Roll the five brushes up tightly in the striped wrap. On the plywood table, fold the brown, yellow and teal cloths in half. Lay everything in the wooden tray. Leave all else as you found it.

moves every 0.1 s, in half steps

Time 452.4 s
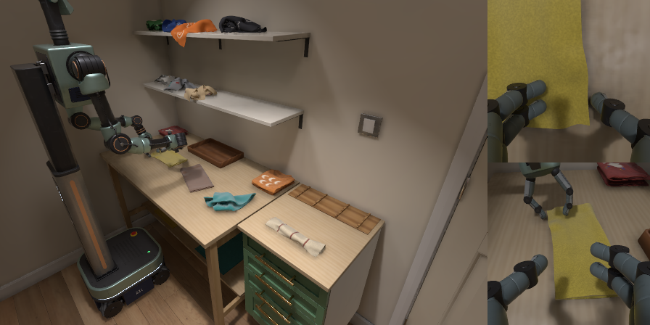C528 R381671618449553568577494563044t500469646i512530647m488530647e354619526 L341695654535593491428520433046t500532645i512469647m488469647e265619606

hold
hold
L499500499500500500500
Lt500501500
L500500500t500499500
L500500500501500499500i500501500m500501500
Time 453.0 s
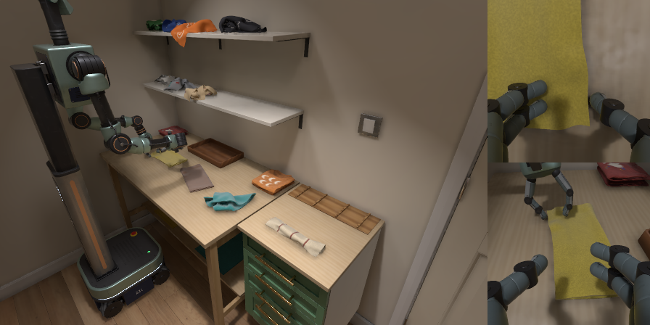C528 R381671617449553568577494563044t500469646i512530647m488530647e354619526 L341695654534593491428520433045t500531645i512469647m488469647e265619607

L500500500503500497500t500497500i500503500m500503500
L501500501506500495500
L503500503506500495500t500494499i500505499m500505499
L503502503503500495500t500491498i500507498m500507498
L501502501502500496500t500491498i500507498m500507498
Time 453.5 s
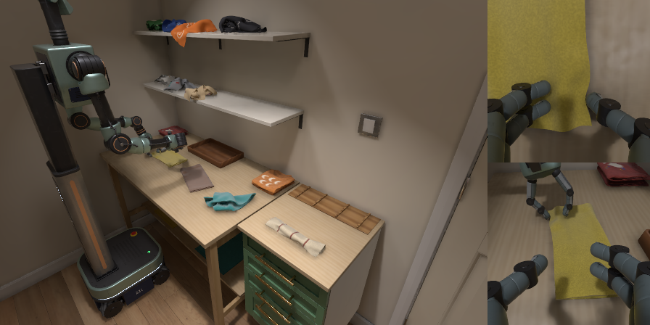C528 R381671617449553568577494563044t500469646i512530647m488530647e354619526 L342696654538592494429524434034t500525644i512475646m488474646e264619606

L500498503503500497500t500495499i500505499m500505499
L501498501t500498500i500502500m500503500
L503498503499500501500t500501501i500500501m500500501
L504496504496500504500m500500501
L504494504494500505500t500500501i500500501
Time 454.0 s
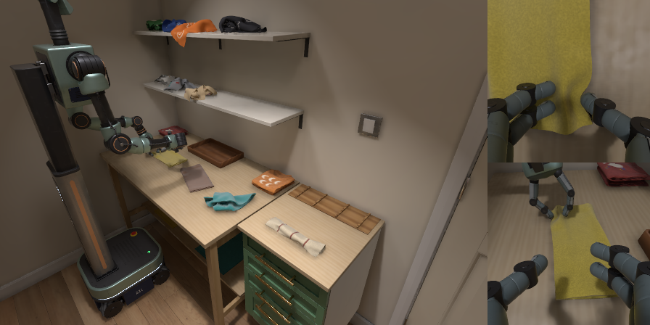C528 R381671617449553568577494563044t500469646i512530647m488530647e354619526 L343695655537593493429524434026t500521644i512478646m488478646e265619607

L504494504494500505500i500501500m500501500
L503496503
L503496503499500501500t500498500i500502500m500502500
L501498501
Li500502500
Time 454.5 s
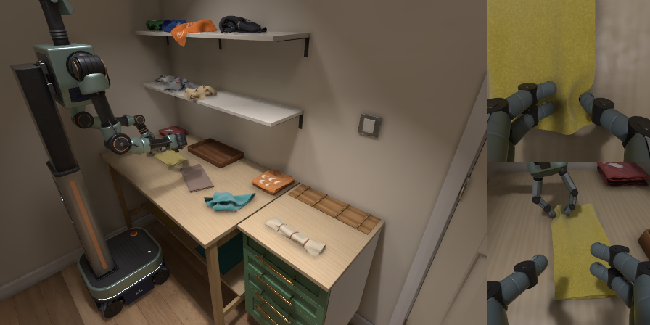C528 R381671618449553568577494563044t500469646i512530647m488530647e354619526 L344695656535593490428520433024t500520645i512479646m488480646e267619610

L500498500t500498500i500502500m500502500
hold
Lm500502500
Lt500498500i500502500m500502500
hold
Lm500502500
L499500501501500499500t500498500i500502500
L500500503504500496500m500502500
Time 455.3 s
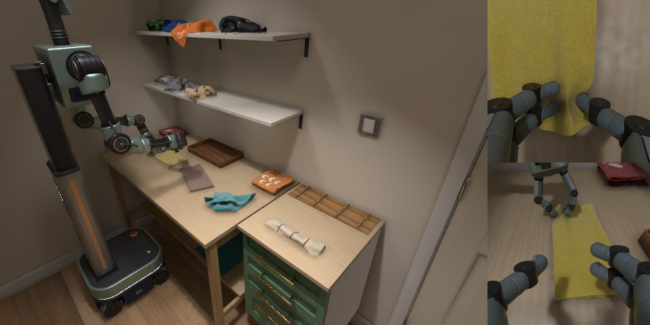C528 R381671617449553568577494563044t500469646i512530647m488530647e354619526 L344695657535593491428521433016t500516645i512484646m488483646e267619610

L501500501506500495500
L500498500507500493500t500498500i500502500m500502500
L500498500507500493500
L500498500507500493500m500502500
L500500500t500498500i500502500
